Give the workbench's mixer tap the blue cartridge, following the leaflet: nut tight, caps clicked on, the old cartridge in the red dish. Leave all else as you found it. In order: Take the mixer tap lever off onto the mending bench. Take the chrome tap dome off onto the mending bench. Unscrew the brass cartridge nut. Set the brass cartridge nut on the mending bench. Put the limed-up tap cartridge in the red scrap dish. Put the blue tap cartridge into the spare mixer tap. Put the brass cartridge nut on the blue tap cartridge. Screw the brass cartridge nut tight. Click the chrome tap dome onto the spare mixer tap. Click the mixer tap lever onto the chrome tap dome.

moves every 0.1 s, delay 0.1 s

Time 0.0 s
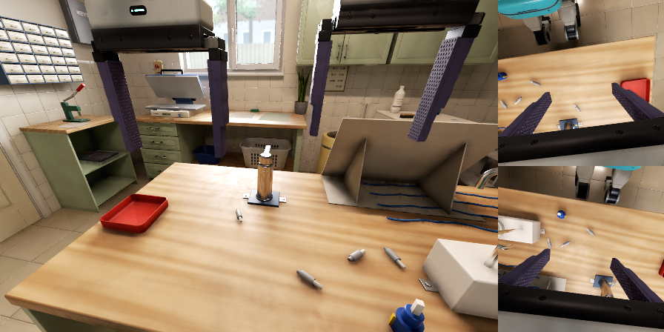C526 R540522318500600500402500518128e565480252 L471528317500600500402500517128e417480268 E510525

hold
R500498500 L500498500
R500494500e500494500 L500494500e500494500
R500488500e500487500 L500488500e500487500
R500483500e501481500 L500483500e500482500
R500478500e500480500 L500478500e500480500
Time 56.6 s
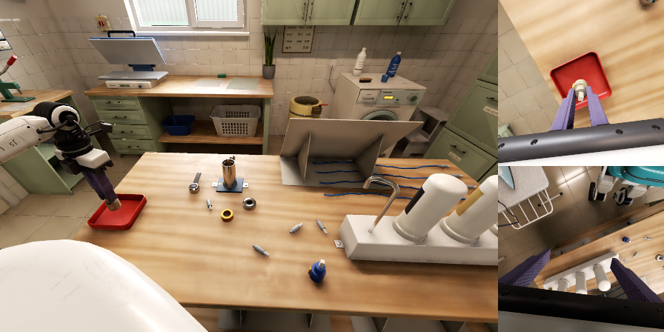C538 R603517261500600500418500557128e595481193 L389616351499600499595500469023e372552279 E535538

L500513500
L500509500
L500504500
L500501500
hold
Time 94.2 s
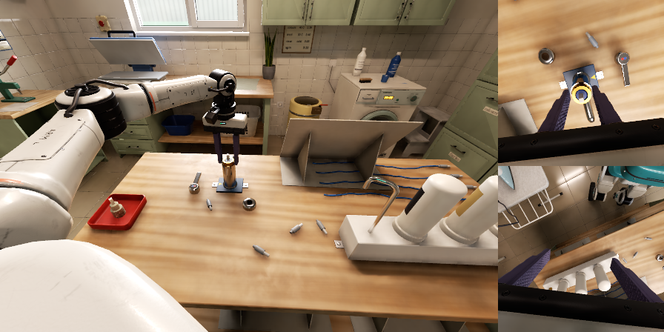C538 R603517261500600500418500557128e595481193 L479605387500600500400500507047e427537333 E535538

L500500500500445500500
L500500500500445500500
L500500500500445500500
L500500500500445500500
L500500500500445500500
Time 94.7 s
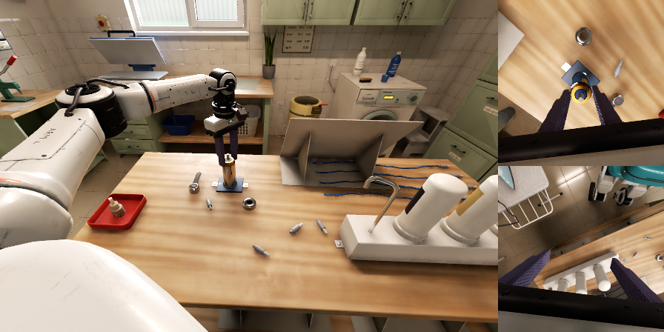C538 R603517261500600500418500557128e595481193 L479605387500600500443500418047e427537333 E535538

L500500500500445499500e499497500
L500500500501445500500
L500499500501445500500
L500500500500445500500
L500500500500445500500
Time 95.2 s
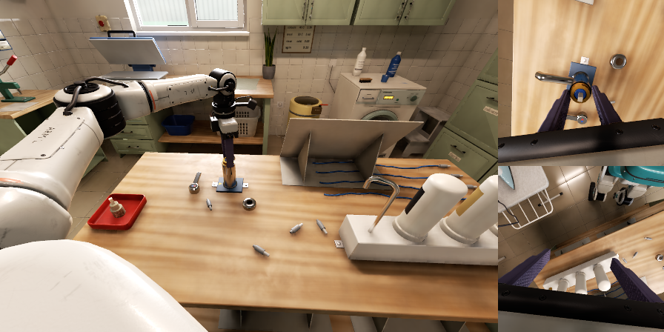C538 R603517261500600500418500557128e595481193 L479605387500600500541500409047e427536333 E535538

L500500500500445500500
L500500500500445500500e499498499
L500500500500444500500
L500500500500445500500
L500500500500445500500
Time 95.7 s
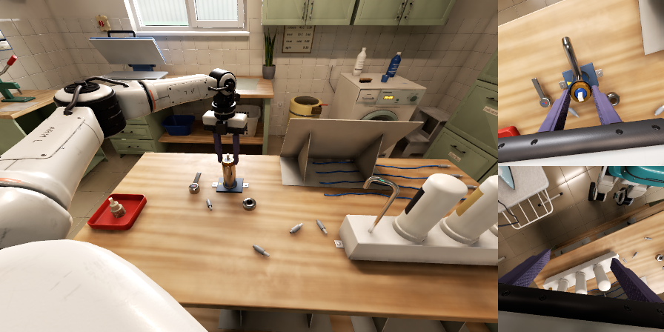C538 R603517261500600500418500557128e595481193 L479605387500600500599500490047e427536333 E535538

L500500500500445500500
L500500500500445500500e499496499
L500500500500445500500
L500500500500445500500
L500500500500459500500
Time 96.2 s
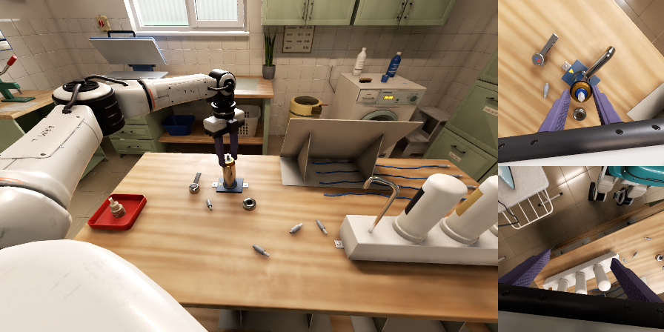C538 R603517261500600500418500557128e595481193 L479605387500600500559500580047e427535333 E535538

L500500500500481500500
hold
L500500500500500500460
L500500500500501500460
L500500500500501500460
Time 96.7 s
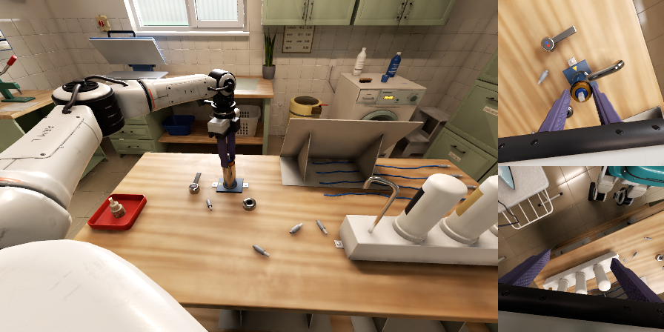C538 R603517261500600500418500557128e595481193 L479605387500600500536500593047e427535333 E535538

hold
L500500499500500501490
L500500499500500501490
L500500499500500500490
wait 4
L500500499499522500500
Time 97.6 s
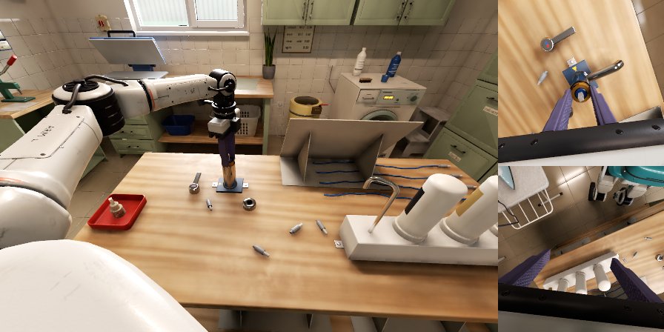C538 R603517261500600500418500557128e595481193 L479605387500600501536500593038e427535333 E535538

L500500499499544500500
L500500499500553500500
L500500499500553500500
L500500499500553500500
L500500500500554500500e502498501
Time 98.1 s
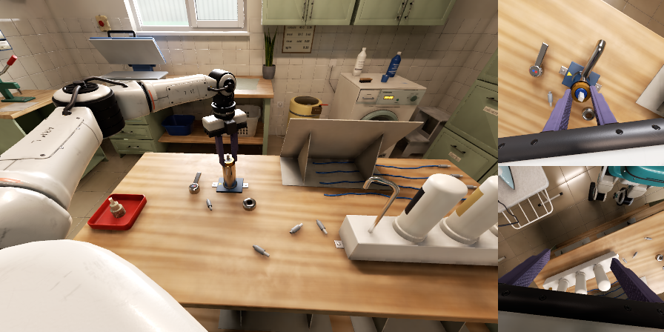C538 R603517261500600500418500557128e595481193 L479605387500600500589500546038e427536333 E535538

L500500500500554501500
L500500500500553501500
L501500500500553501500
L501500500500553501500
L501500500500554500500
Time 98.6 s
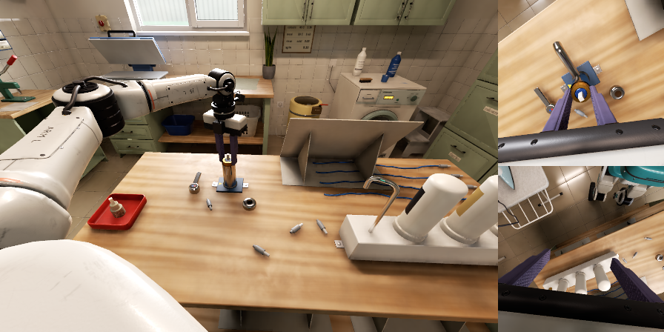C538 R603517261500600500418500557128e595481193 L479605387500600500587500450038e427536333 E535538

L501500500500554500500
L501500499500553500500
L502500499500553500500
L502500499500554500500e501498500
L502499499500554500500
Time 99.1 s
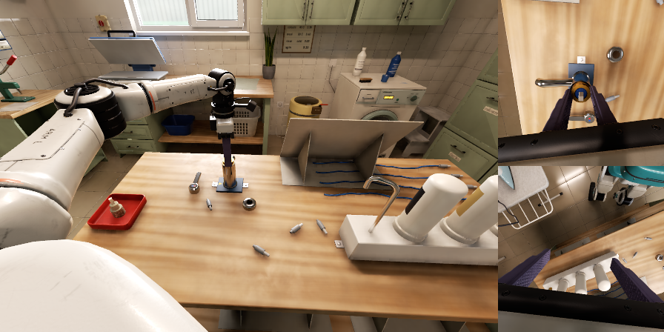C538 R603517261500600500418500557128e595481193 L479605387500600500504500400038e427537333 E535538

L502499499500553500500
L502499498500553500500
L502499498500554500500
L501499498500554500500
L501499498500554500500
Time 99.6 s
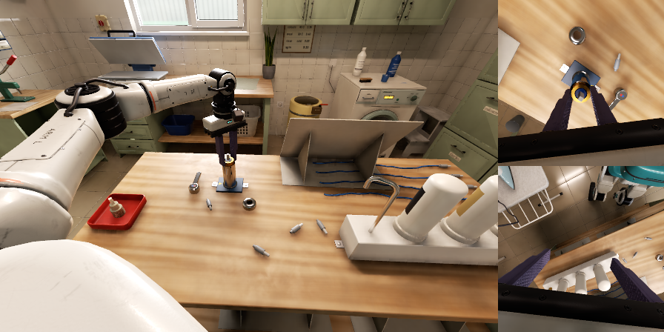C538 R603517261500600500418500557128e595481193 L479605388500600500418500443038e427537333 E535538

L501499498499551500500
L501499498499539500500e500497499
L500500500501490499500
hold
hold
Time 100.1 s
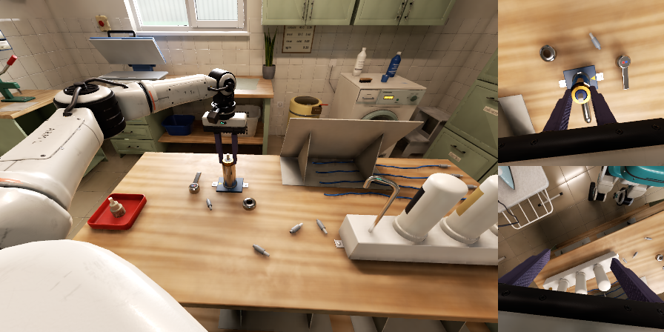C538 R603517261500600500418500557128e595481193 L479605387500600500400500497037e427536333 E535538

L500500501500499500500
hold
L500500501500500500518
hold
hold
hold
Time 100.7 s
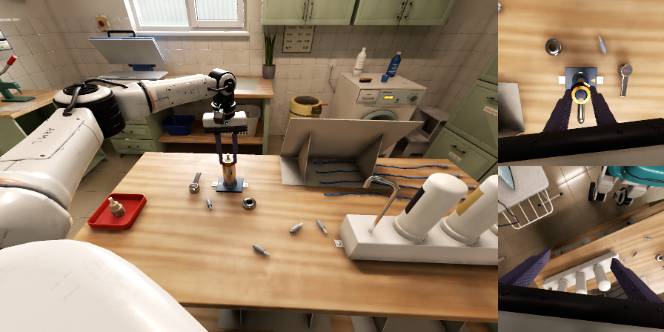C538 R603517261500600500418500557128e595481193 L479605387500600500401500488038e427536333 E535538

hold
hold
L500498500500500500511
L500489500
L501479498
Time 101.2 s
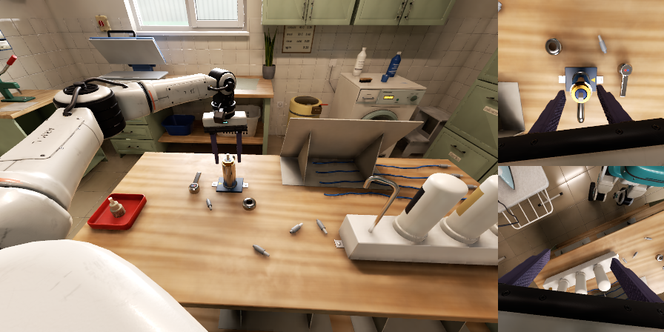C538 R603517261500600500418500557128e595481193 L479604387500600500401500488066e427536333 E535538

L505471493
L510471487499499500500
L518487476
L524507468
L524522469
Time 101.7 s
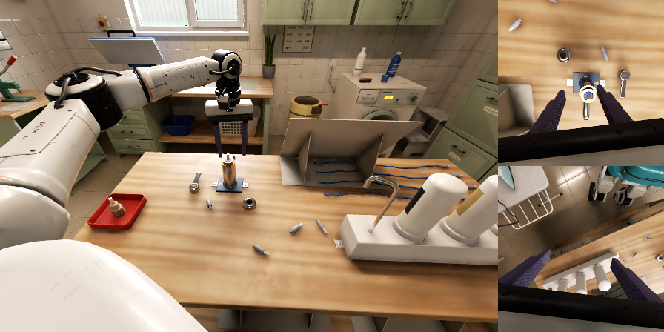C538 R603517261500600500418500557128e595481193 L485594380500600500401500488066e427532333 E535538

L521531473500499500500
L518536476
L515536479
L512531483
L510524487500499499500
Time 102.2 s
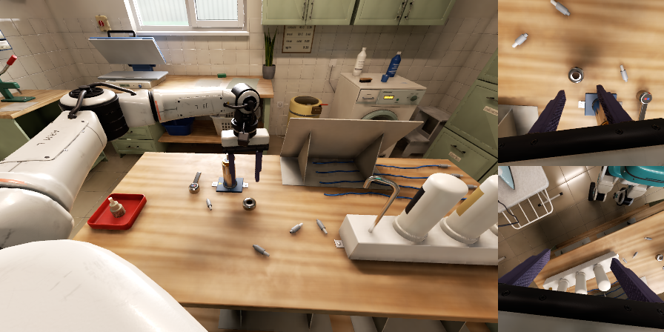C538 R603517261500600500418500557128e595481193 L495611366499600500401499487066e428538333 E535538

L508517491
L505511494
hold
L500501499
hold
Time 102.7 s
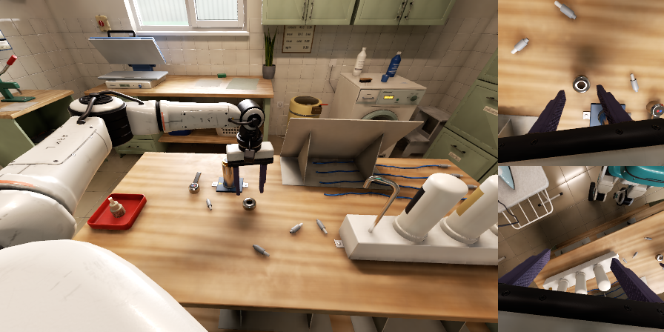C538 R603517261500600500418500557128e595481193 L498617362500600500401500486066e429541334 E535538

hold
L500511500
L500523500
L500531500
L500531500
L500524500500500500500
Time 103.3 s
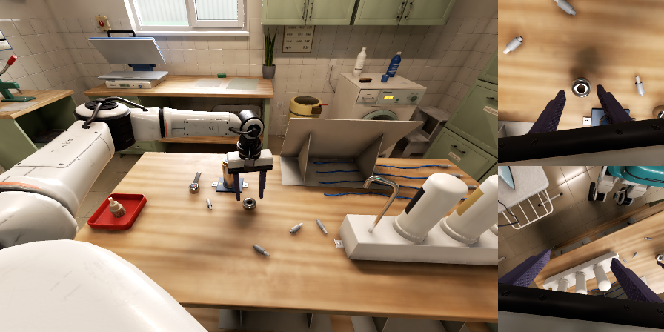C538 R603517261500600500418500557128e595481193 L498626362500600500401500486066e430544334 E535538

L500516500
L500508500
L500502500
hold
L500500500500500500469
hold
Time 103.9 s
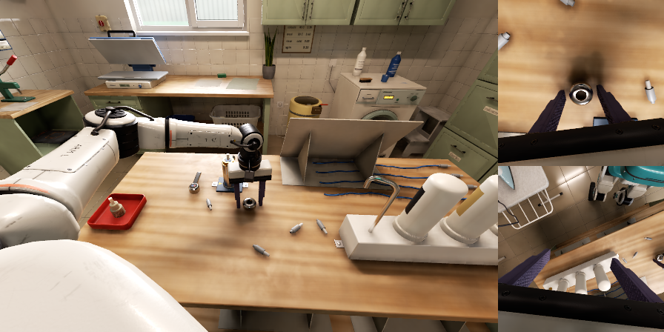C538 R603517261500600500418500557128e595481193 L498633362500600500401500486066e431548334 E535538

hold
hold
hold
hold
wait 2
L500489500
